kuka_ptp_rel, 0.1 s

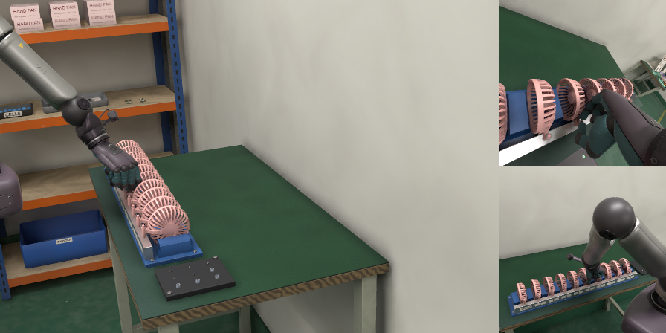R joints -61 49 -52 126 7 16 81, 425 1 844, 0 5 -100, 41 -91 -4, 0, tips 17 34 106, 19 54 108, 6 44 68, -9 41 61, -21 39 55. Torso joints 676. Base. Camera -249 -1376 1408, 58 74 -32, 77 -63 -5

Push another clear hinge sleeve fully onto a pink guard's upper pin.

GRIP(6.1)
